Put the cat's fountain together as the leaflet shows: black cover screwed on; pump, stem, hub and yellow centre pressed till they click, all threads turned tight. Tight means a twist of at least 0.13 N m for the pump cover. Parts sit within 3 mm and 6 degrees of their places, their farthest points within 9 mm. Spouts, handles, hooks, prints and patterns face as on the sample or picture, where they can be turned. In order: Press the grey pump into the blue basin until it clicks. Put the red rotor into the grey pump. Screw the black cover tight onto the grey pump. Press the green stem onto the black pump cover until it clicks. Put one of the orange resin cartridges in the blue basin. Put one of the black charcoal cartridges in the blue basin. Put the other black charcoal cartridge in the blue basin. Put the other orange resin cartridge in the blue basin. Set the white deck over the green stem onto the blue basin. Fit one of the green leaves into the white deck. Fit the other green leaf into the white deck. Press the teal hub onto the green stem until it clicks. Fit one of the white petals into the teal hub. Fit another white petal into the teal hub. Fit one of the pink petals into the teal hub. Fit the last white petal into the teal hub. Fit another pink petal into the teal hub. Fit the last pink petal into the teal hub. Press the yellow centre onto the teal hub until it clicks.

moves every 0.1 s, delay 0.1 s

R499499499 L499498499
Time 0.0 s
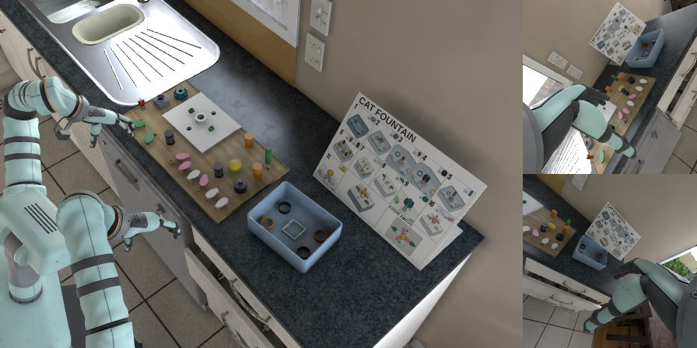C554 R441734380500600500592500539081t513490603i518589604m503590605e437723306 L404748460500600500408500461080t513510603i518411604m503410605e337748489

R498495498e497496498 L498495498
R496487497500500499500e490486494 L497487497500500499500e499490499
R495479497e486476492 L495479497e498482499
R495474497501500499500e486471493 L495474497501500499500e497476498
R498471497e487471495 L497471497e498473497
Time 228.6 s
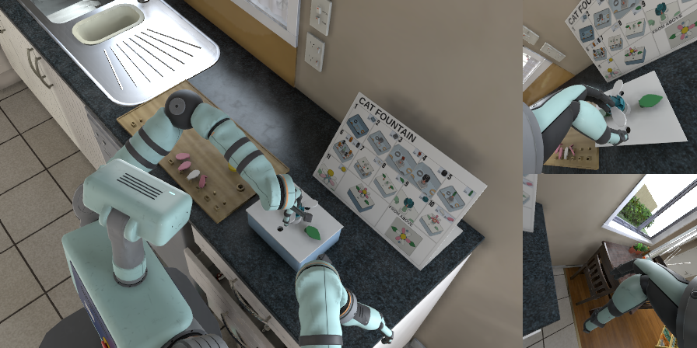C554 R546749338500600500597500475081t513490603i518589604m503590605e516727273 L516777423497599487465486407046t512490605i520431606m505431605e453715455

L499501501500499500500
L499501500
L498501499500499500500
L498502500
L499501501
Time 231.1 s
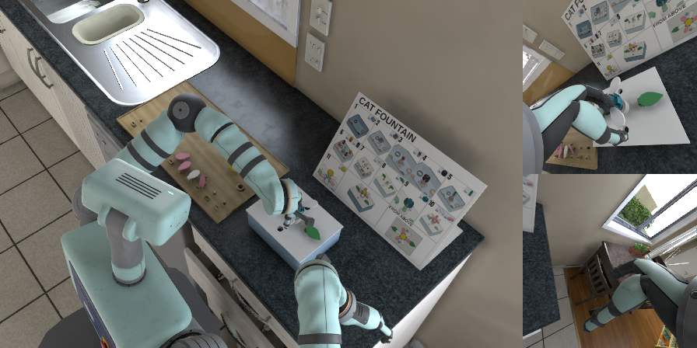C554 R546749339500600500597500475081t513490603i518589604m503590605e516727274 L517781423495599488466487407046t512490605i520431605m505432605e455717453

L496503502497500496500
L499503501500500503500
L500503499500500505500
hold
hold
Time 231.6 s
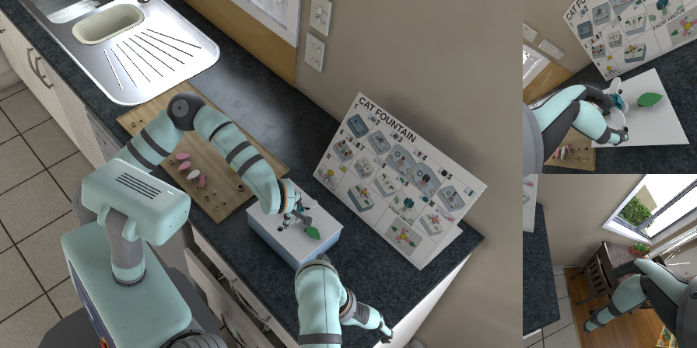C554 R546749339500600500597500475081t513490603i518589604m503590605e516727274 L516781423497599487466487407046t512490605i520431605m505431605e455717455

Lm501497502
L499502500
L499496500i501500501
L498490501499500500500t500498500i500502501m500500501
L496487503t501495500i500503500m500504499
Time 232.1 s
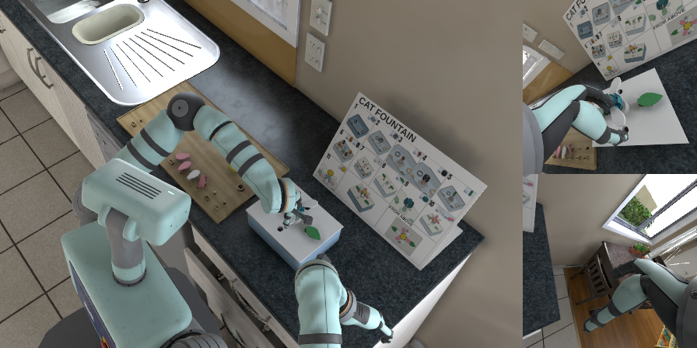C554 R546749339500600500597500475081t513490603i518589604m503590605e516727274 L516780423497599487466486407047t512490605i521430606m506429607e455717455

L491487506500499500500t501488499i499506499m500508498
L484491512501498500500t500500499i500501500m500502499
L478496519501496500500t500503500i500499500
L471503526501495500500
L465509531501494500500e475501526
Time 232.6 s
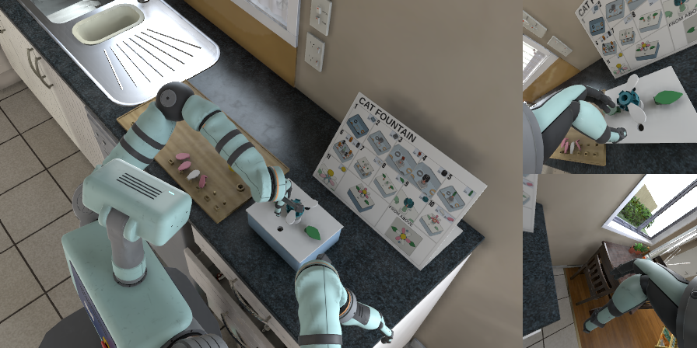C554 R546749339500600500597500475081t513490603i518589604m503590605e516727274 L509776430498599488470487405040t513487604i520433606m505434605e448713459

L463512533502493500500e473502526
L462513534502493500500t500501500e472504524
L462513533502493500500e470506524
L462513533502493501500
L463513533502493501500
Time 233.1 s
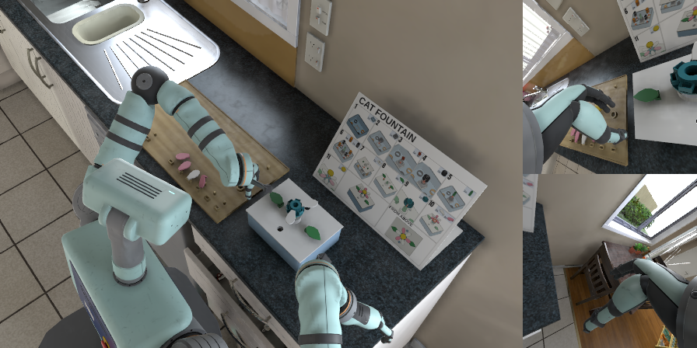C554 R546749339500600500597500475081t513490603i518589604m503590605e516727273 L489784448500600490482491402042t513488605i520433605m505433605e432714473

L462513533502494501500
L462513533502494501500
L462513533502493500500
L463513534502493500500
L463513533502493501500
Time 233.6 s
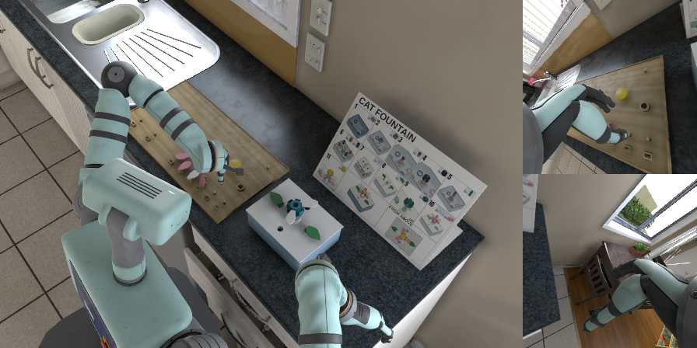C554 R546749339500600500597500475081t513490603i518589604m503590605e516727273 L469792467501600493494493400042t513488605i520433605m505433605e411719483

L463513533503493501500
L463513533503493501500
L463513533502493501500
L463513532502494501500
L463513532502494501500
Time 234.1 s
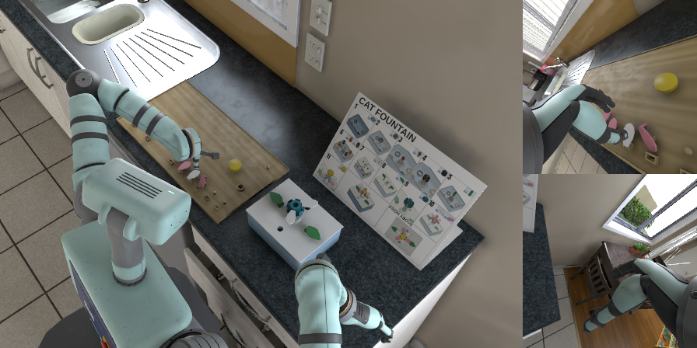C554 R546749339500600500597500475081t513490603i518589604m503590605e516727274 L449800485501600497507497400042t513488605i520433605m505433605e386730487

L465512531502493500500
L471510526502494500500
L478507519502496501500
L488503510
hold
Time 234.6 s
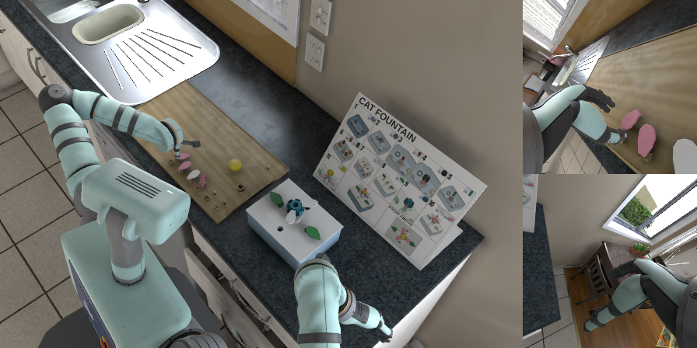C554 R546749339500600500597500475081t513490603i518589604m503590605e516727274 L433806499500600499517499401042t513488605i520433605m505433605e367738483

L500498499
hold
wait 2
L500498499
L501498498
hold
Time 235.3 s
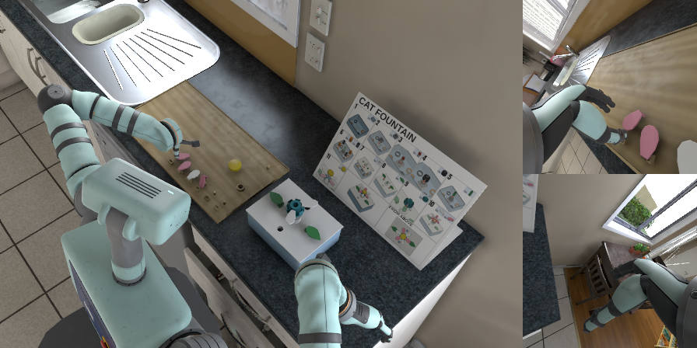C554 R546749339500600500597500475081t513490603i518589604m503590605e516727274 L433806499500600500517500401042t513488605i520433605m505433605e366738482

hold
hold
L503507499t500495500i500505500m500505500
L507514498
L506515498t500495500i500505500
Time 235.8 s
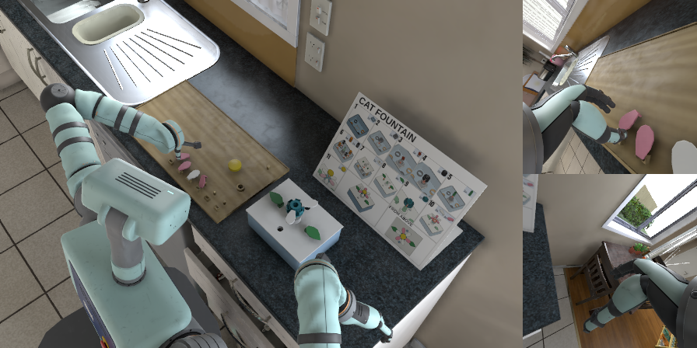C554 R546749339500600500597500475081t513490603i518589604m503590605e516727274 L434808499500600500517500401038t513486605i520435606m505436605e368738483

L502512499t500495499
L500507499t500499500m500501500
Lt500496499i500503499m500503499
Lt500501500i500501500m500501500
Lt500499500i500503500m500502500
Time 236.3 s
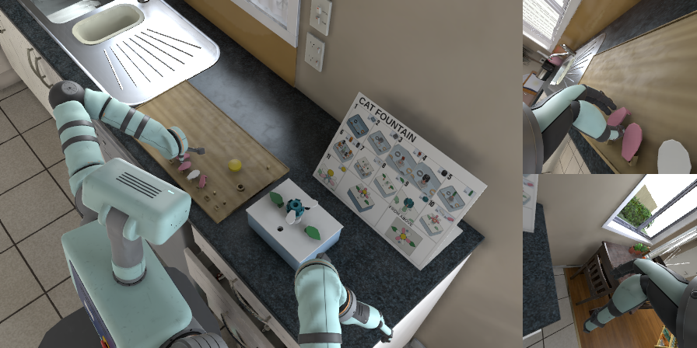C554 R546749339500600500597500475081t513490603i518589604m503590605e516727274 L436813499500600500517500401028t513481604i520440605m505440605e373738485

Lt500497501i500504501m500504501
Li500505500
Lt500496500i500506500m500505500
Lt500495500i500506500m500506500
Lt500499500i500502500m500506500
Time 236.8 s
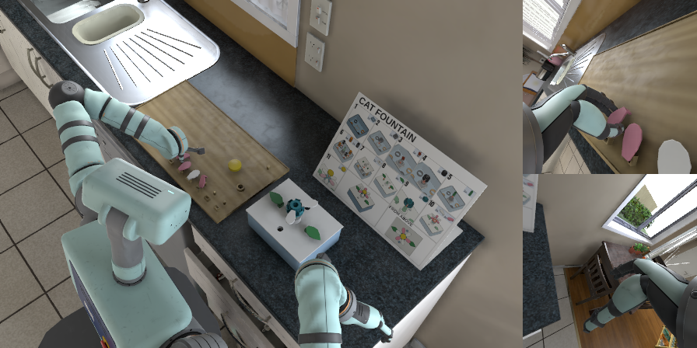C554 R546749339500600500597500475081t513490603i518589604m503590605e516727274 L436813499500600500517500401021t513478605i520445606m505445606e373738485

Lt500495499i499503499m500502499
Lt501486496i499505498m500504497
Lt502479493i499508497m500507496
Li499509497
Lt501480494i498510497m499510497
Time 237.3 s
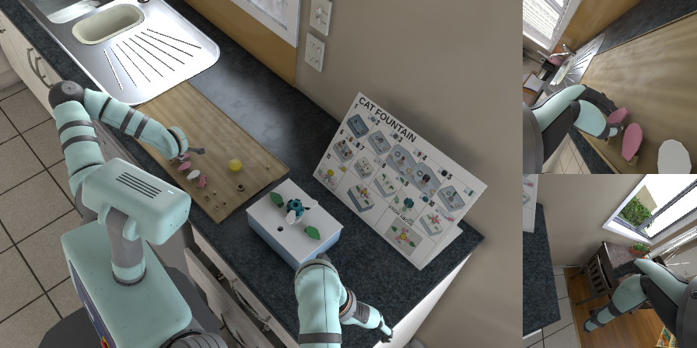C554 R546749339500600500597500475081t513490603i518589604m503590605e516727274 L436813499500600500517500401017t513477604i520447605m506446605e373738485

Lt501481494i498511497m499510496
hold
Lt502481494
hold
hold
L499492499
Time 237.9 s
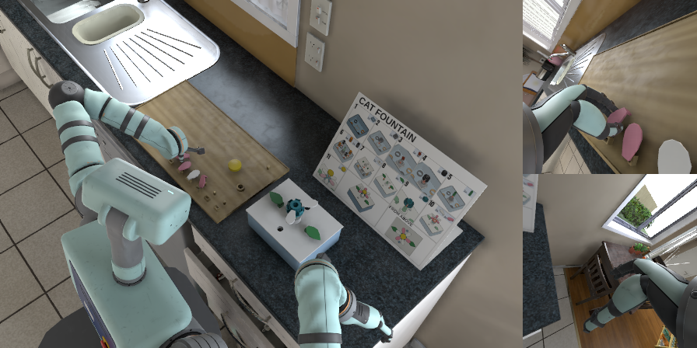C554 R546749339500600500597500475081t513490603i518589604m503590605e516727274 L436813499500600500517500401017t513477604i520447606m505446605e373738485

L499485499
L501481497
L505480494
L512479488
L520479482
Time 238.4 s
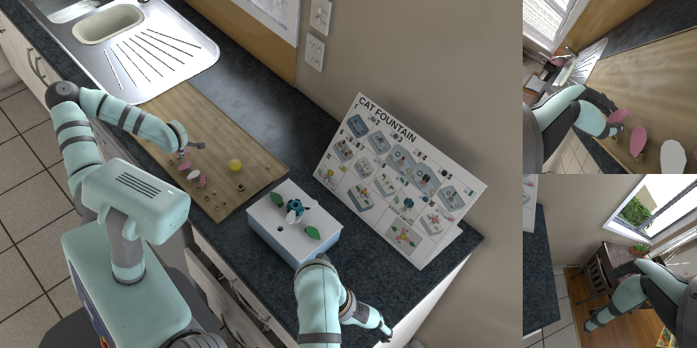C554 R546749339500600500597500475081t513490603i518589604m503590605e516727274 L437805497500600500517500401017t513477604i520447606m505446605e371737484

L528480475500499501500e539482508
L534482469e552475505
L536483467e559459493
L535484467499499501500e561444477
L534482468e558445466
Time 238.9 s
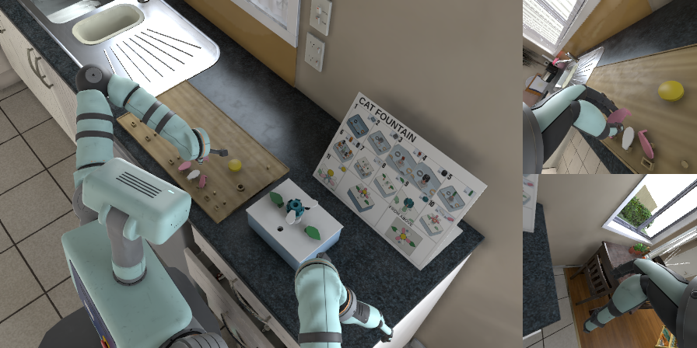C554 R546749339500600500597500475081t513490603i518589604m503590605e516727274 L455795482499600500518500402017t513477604i520447606m505446605e394724486

L534482468500499501500e552459465
L535483467e548472466
L535484467499499500500
L535484468499499500500
L536484468499500501500
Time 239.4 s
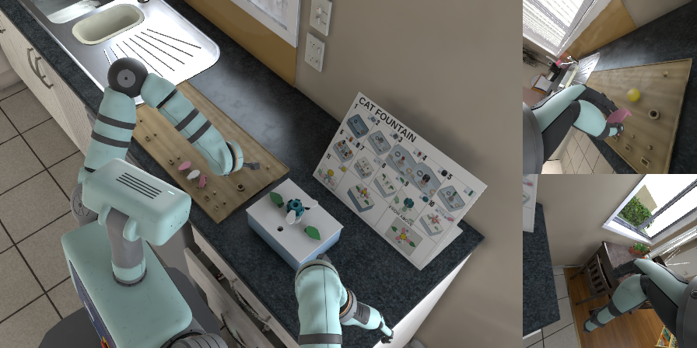C554 R546749339500600500597500475081t513490603i518589604m503590605e516727274 L475787464497600500521500402017t513477604i520447606m505446605e422702467

L536484468
L535484468500499500500
L534484468500499500500e529501471
L534484468
L533486469499500500500
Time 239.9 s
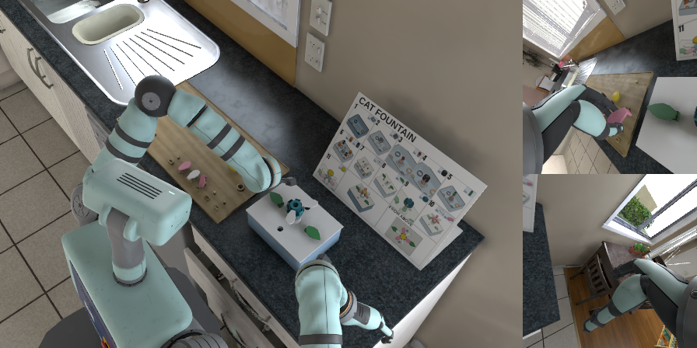C554 R546749339500600500597500475081t513490603i518589604m503590605e516727274 L495778446495600500522501402017t513477604i520447606m505446605e440699449

L531489472499499500500t503481493
L524495478
L516502485500500500500
L509507492
L504509496
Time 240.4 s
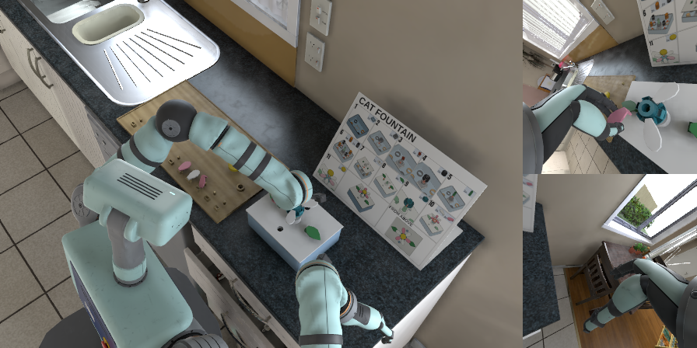C554 R546749339500600500597500475081t513490603i518589604m503590605e516727274 L510776433493600499523500403017t514477604i520447606m505446605e452703435

L500506499
hold
hold
hold
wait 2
L498499502
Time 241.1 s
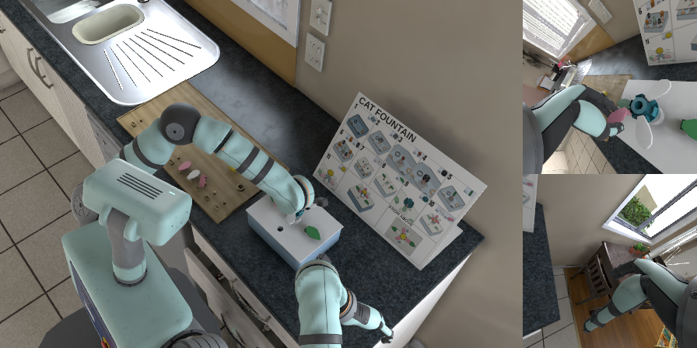C554 R546749339500600500597500475081t513490603i518589604m503590605e516727274 L510779432494600499523500403017t514477604i520447606m505446605e454705434

hold
hold
hold
L498500500
L498502499501500499500
L498504500
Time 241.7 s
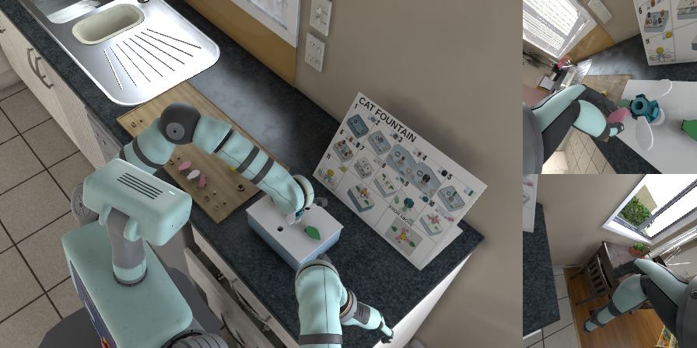C554 R546749339500600500597500475081t513490603i518589604m503590605e516727274 L510779433494600499523500403017t514477604i520447606m505446605e454705434

L498505500
L498505500
L498504500
hold
hold
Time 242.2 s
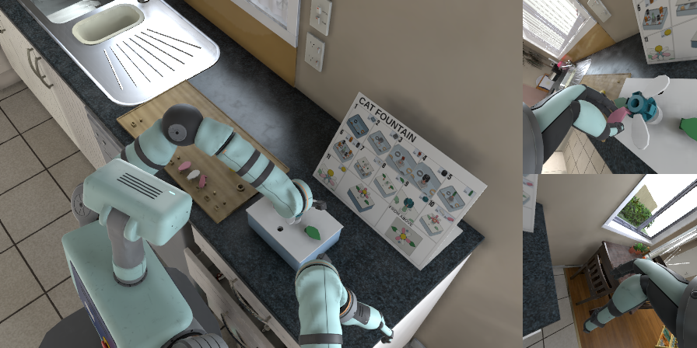C554 R546749339500600500597500475081t513490603i518589604m503590605e516727274 L510782433494600500523501403017t514477604i520447606m505446605e455706434

hold
L499499501500500502500
L500498501499500505500
L500498500499501505500t501481495i498511496
L500498500499501504500t501486496i498509497m500507497
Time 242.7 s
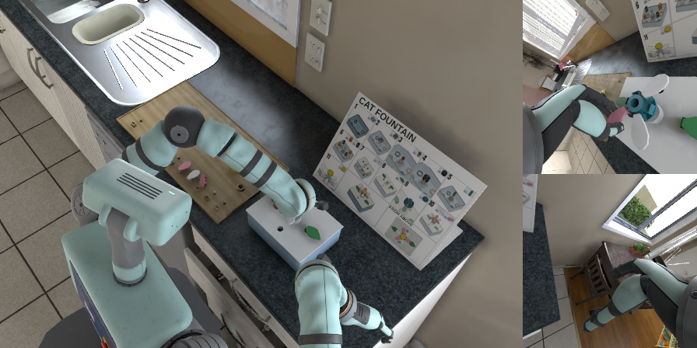C554 R546749339500600500597500475081t513490603i518589604m503590605e516727274 L510782433490599499523501403017t514477604i520447606m505446605e456707434

L499498500500500503500t500495499i499503499m500502499
Lt500500499i500499500m500499500
Lt500501500i500498500m500499500
Lt500501500i500498500m500498500
Lt500502500i500498500m500498500
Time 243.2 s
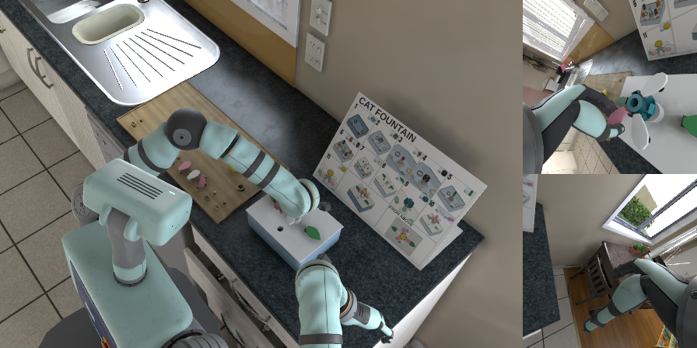C554 R546749339500600500597500475081t513490603i518589604m503590605e516727274 L510782433486599499522502403021t513479604i520445606m506444605e457708433

Lt500503500i500497500m500496500
Li500496500
Lt500501500i500496500
Li500498500
hold
hold
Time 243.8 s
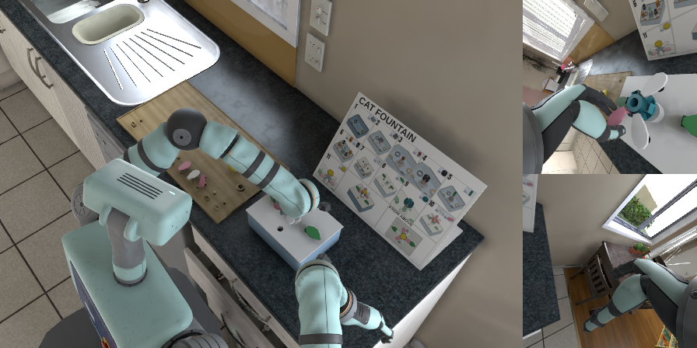C554 R546749339500600500597500475081t513490603i518589604m503590605e516727274 L510782433486599499522502403028t513481604i520440606m506440605e457708433

L498498500500500499500
L498494500500500496500
L498489500500500493500
L497487501501500491500
L496488501501504491500t499502500i500498500m500497500e490492509
L497492501500522495500t499508500i500492500m500492500e487496525
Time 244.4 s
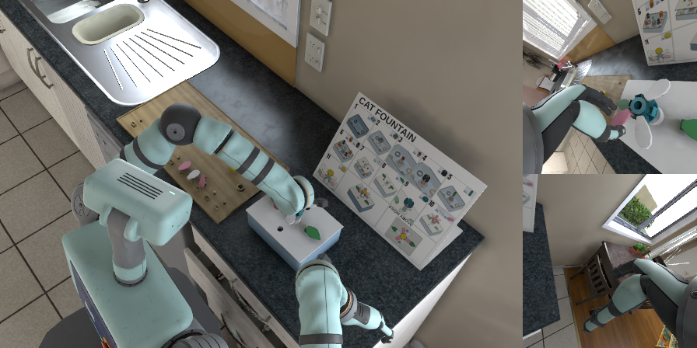C554 R546749339500600500597500475081t513490603i518589604m503590605e516727274 L510779433496600500522501403028t513481604i520440606m506440605e454704434

L499497501500542499500i500492500m500492500
L499499501500551500500t500506500
L498499500499553500500
L498498500499553500500
L499498500500552500500
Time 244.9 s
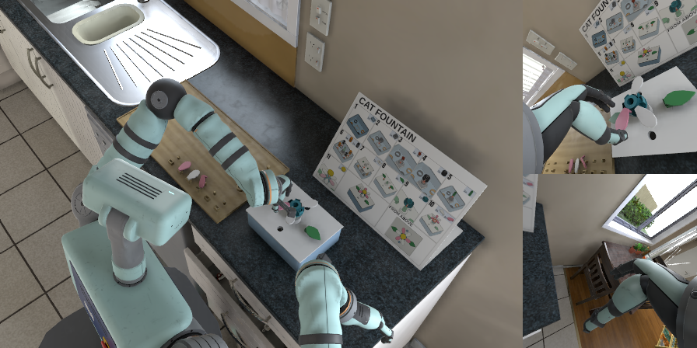C554 R546749339500600500597500475081t513490603i518589604m503590605e516727274 L510777433500600500450500413044t512489604i520432606m506432606e443706456

L499499501500552499500
L498499501499549501500
L496500501496530507500
L495501500494510512500
L496500499496501509500
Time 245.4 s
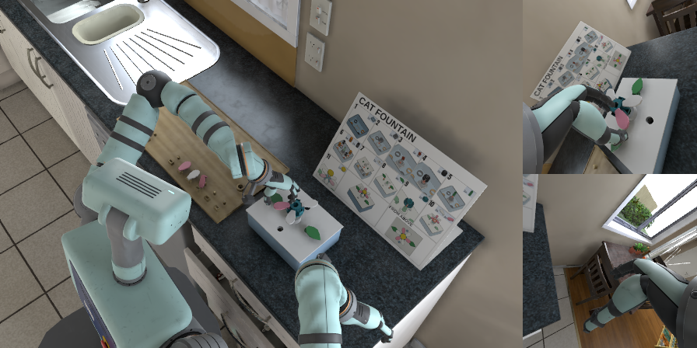C554 R546749339500600500597500475081t513490603i518589604m503590605e516727273 L509777433495600499402495481045t513490604i520432606m506432606e433722478

L498499499499500504500
hold
hold
L499499501
L500500501
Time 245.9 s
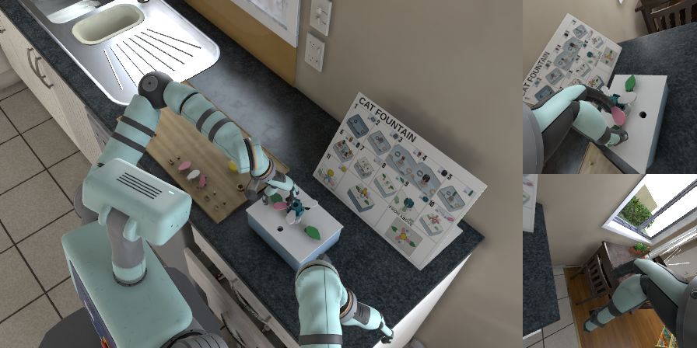C554 R546749339500600500597500475081t513490603i518589604m503590605e516727273 L508777432486599496402486483045t513490604i520432606m506432606e433722477

L499502500
L499502500
L499502500
L499502500
L499501500
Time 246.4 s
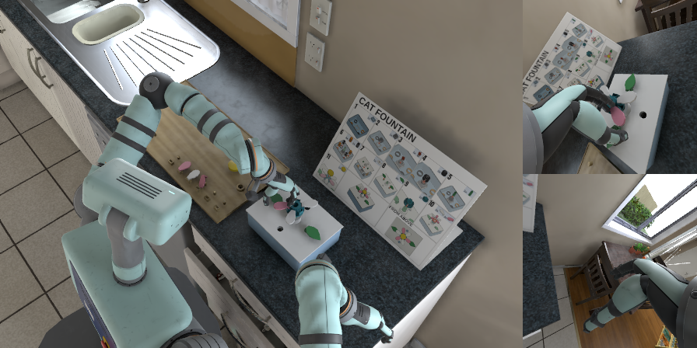C554 R546749339500600500597500475081t513490603i518589604m503590605e516727273 L509779433486599496402486483045t513490604i520432606m506432605e434723478

L499501500
L499502501i500499499m500499500
L499502501
L499502500
L499502500
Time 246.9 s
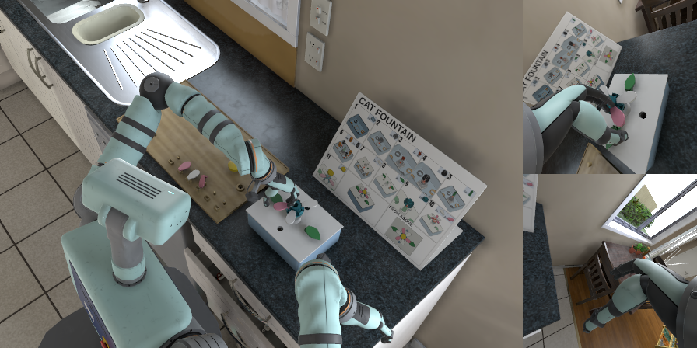C554 R546749339500600500597500475081t513490603i518589604m503590605e516727273 L509779433487599496402486483044t513490604i520432605m505432605e434723478

L499502500m500498500
L499502500i500498501m500497501
L499503500
Lm500497501
L498502500
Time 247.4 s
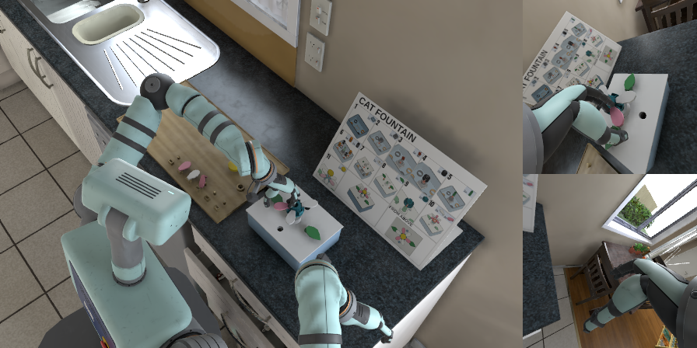C554 R546749339500600500597500475081t513490603i518589604m503590605e516727273 L509780433487599496402487483045t513490604i520432605m505432605e435724478

L498503501i500498500m500497501
L499504501
hold
L498503501497500500500
L497503502496500500500
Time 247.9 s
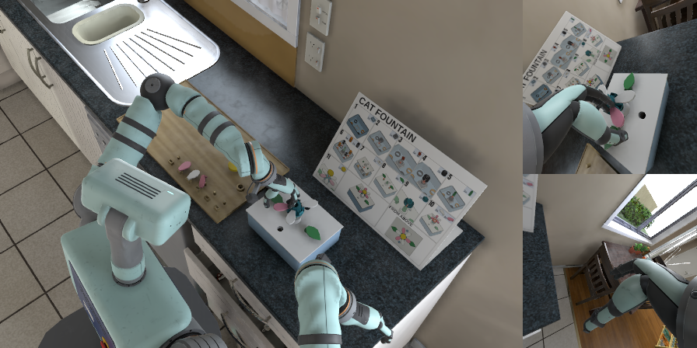C554 R546749339500600500597500475081t513490603i518589604m503590605e516727274 L509781433487599496402487483045t513490604i520432605m505432605e435724478

L498503500503500501500i500501500
L498503498509500502500
L498503499500500501500m500497502
L498503502490500499500
L498502502494500500500
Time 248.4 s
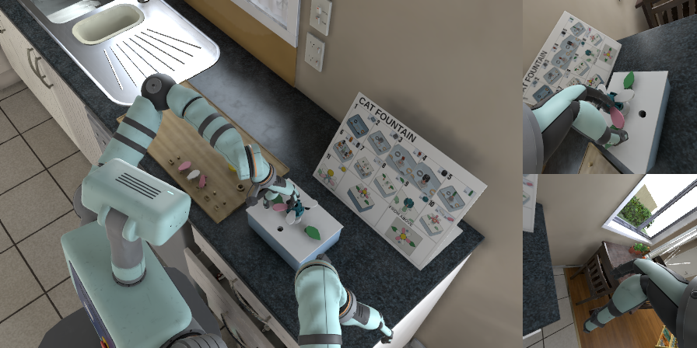C554 R546749338500600500597500475081t513490603i518589604m503590605e516727274 L509781432487599498402487483045t513490604i520431605m505432605e435724478

L498502500503500502500m501495502
hold
hold
hold
hold
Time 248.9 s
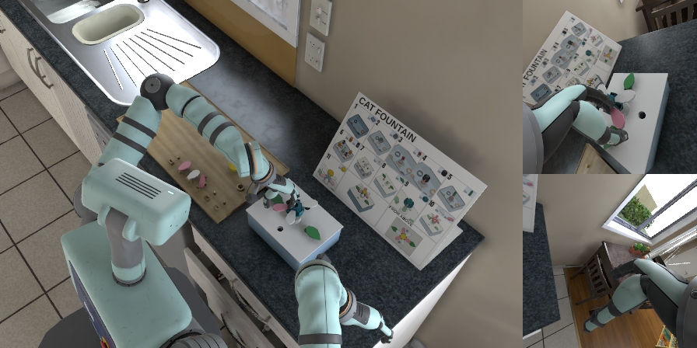C554 R546749339500600500597500475081t513490603i518589604m503590605e516727274 L509781433488599496402487483045t513490604i520431605m506432605e435725478

L498496500m500495501
L497489500t500497500i500503500m500501501
L496485502500502500500t500495500i500505500m500505499
L492485505500503500500t500495500i500505500m500506499
L486489509500505500500t500496500i500505500m500506499
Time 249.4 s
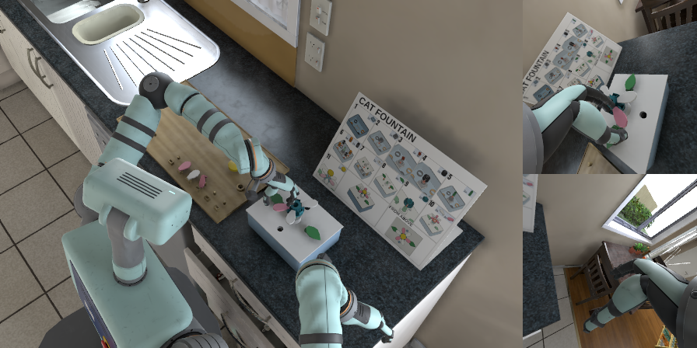C554 R546749339500600500597500475081t513490603i518589604m503590605e516727273 L509778433487599496402487484042t513488604i520434605m506432606e433723478

L481494514501508499500i500501500m500502500
L473501521500512498500t500491499i500504499m500505499
L467508527500516498500t500499500i500501500m500501500
L464513529500517498500t500494499i500505499m500504499
L462516529500517498500t500503500i500499500m500500501
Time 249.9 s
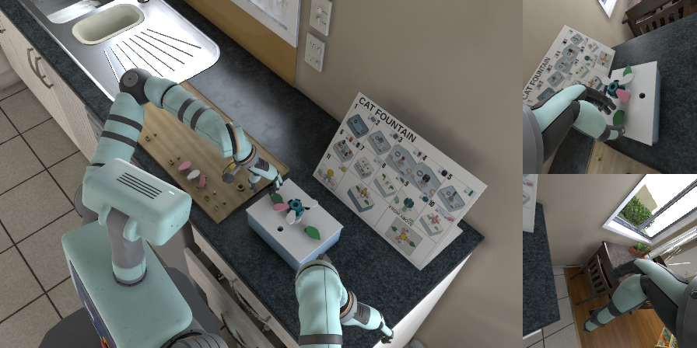C554 R546749339500600500597500475081t513490603i518589604m503590605e516727273 L497777442489599499401489503029t513480604i520439605m506439605e417728486

L462517529500517498500
L463517529500517498500
L463517529500517498500
L464517530500518499500
L464517530499518499500
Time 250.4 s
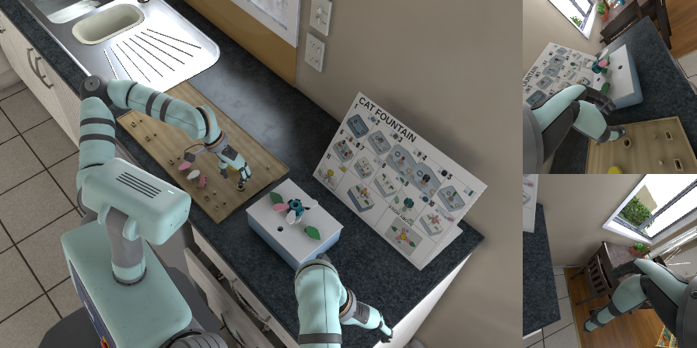C554 R546749339500600500597500475081t513490603i518589604m503590605e516727273 L477787459495600501406494535031t513483604i520438605m506439606e388738490

L463517529499518498500
L463518529500517498500
L464518529500517499500
L468517526499516499500
L473517522499514499500
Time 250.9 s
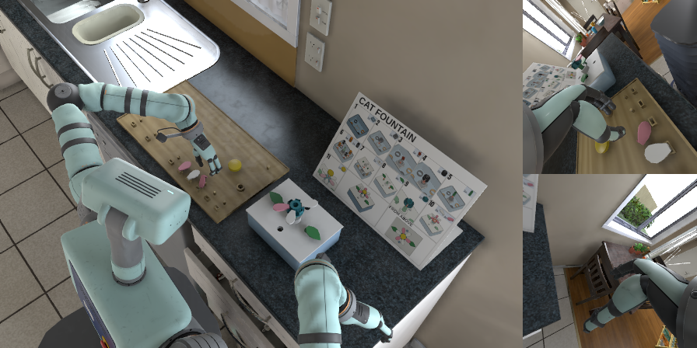C554 R546749339500600500597500475081t513490603i518589604m503590605e516727273 L457797475499600501423498563032t513483604i520438605m506439606e370739485

L482517514500509500500
L490514507500505500500
L496507502
L498502500
hold
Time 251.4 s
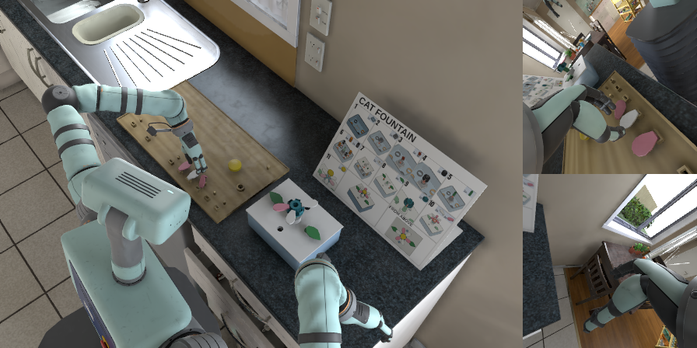C554 R546749339500600500597500475081t513490603i518589604m503590605e516727274 L448805482500600499433501574032t513483604i520438605m506439606e368740484

hold
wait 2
L500498499
L501498498
hold
hold
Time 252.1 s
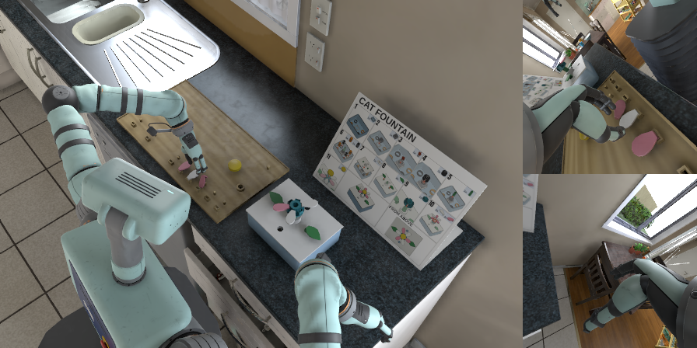C554 R546749339500600500597500475081t513490603i518589604m503590605e516727274 L448805482500600500433500574032t513483604i520438605m506439606e368740484

L499499499
hold
L497503498t500499500m500502499
L494510495t500494500i500502500m500504499
L494513494t500499501i500501501m500501500
L496513496t500497500i500501500m500502500
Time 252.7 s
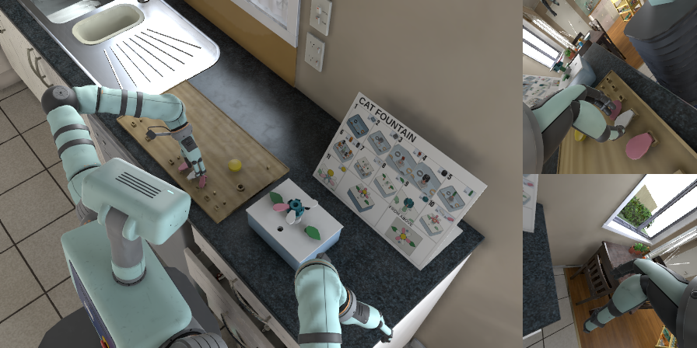C554 R546749339500600500597500475081t513490603i518589604m503590605e516727274 L447809481500600500433500574027t513480604i520439605m506441605e367740484

L498509498t500501500i500501500m500499500
L499504499t500501500
hold
hold
Lt500495500i500505500m500505500
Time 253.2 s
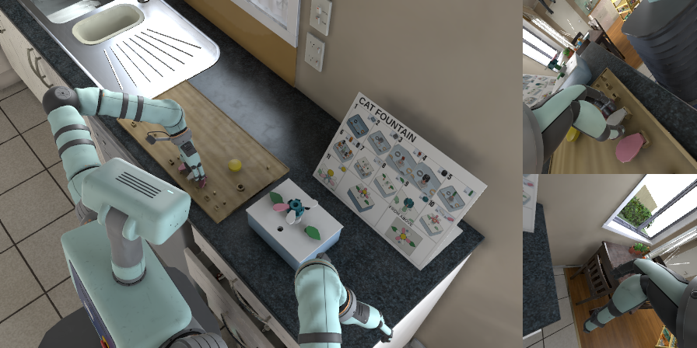C554 R546749339500600500597500475081t513490603i518589604m503590605e516727274 L447813480500600500433500574028t513481604i520440605m506440605e368741484

hold
Lt500495500i500505500m500505500
Lt500501500i500505500m499500500
Li500505500
Lt500496499i500501499m500502499
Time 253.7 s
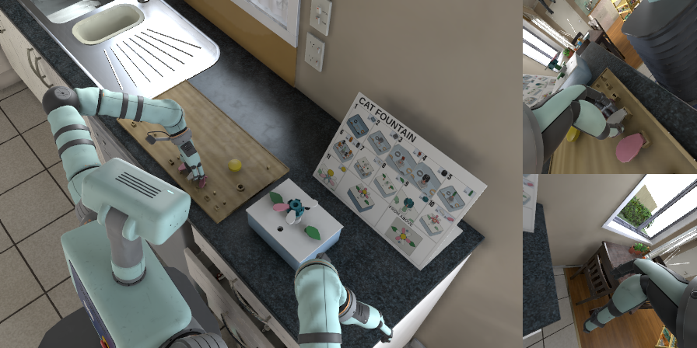C554 R546749339500600500597500475081t513490603i518589604m503590605e516727274 L447813480500600500433500574021t513479605i520446606m505444605e368741484

Lt501487497i499503499m500506498
Lt502481494i499506497m500509497
Lt502481494i499508498m500509497
L500499499i499509497
Lm499510496
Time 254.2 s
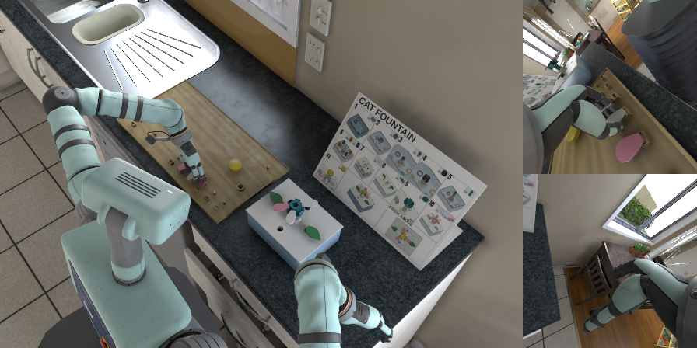C554 R546749339500600500597500475081t513490603i518589604m503590605e516727274 L447813480500600500433500574017t513476604i520447605m506445605e368741484

hold
hold
L499499500
hold
hold
